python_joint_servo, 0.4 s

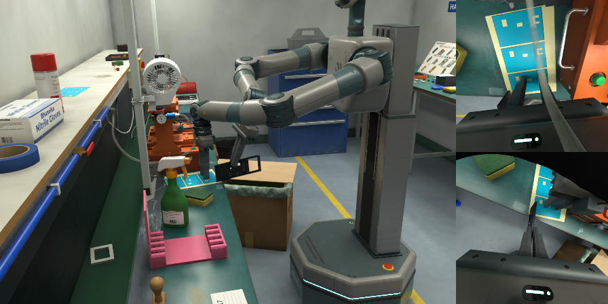R joints 86 -12 -100 78 69 -86 79, 593 197 72, 32 -8 -94, 23 -96 16, 5. L joints 76 24 -87 75 78 -84 62, 703 149 13, 0 0 -100, 20 -98 0, 31. Torso joints 636. Base. Camera 780 1655 632, -11 -94 -33, -99 12 -3
right.servo_j([1.501, -0.216, -1.743, 1.365, 1.207, -1.496, 1.374])
right.gripper.move(0.005)
left.servo_j([1.326, 0.423, -1.511, 1.302, 1.361, -1.470, 1.082])
left.gripper.move(0.031)
torso.move(0.636)
base.move(0.000, 0.000, 0.000)

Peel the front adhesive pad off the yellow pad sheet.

right.servo_j([1.494, -0.214, -1.744, 1.338, 1.201, -1.482, 1.349])
right.gripper.move(0.000)
left.servo_j([1.319, 0.418, -1.515, 1.289, 1.359, -1.466, 1.077])
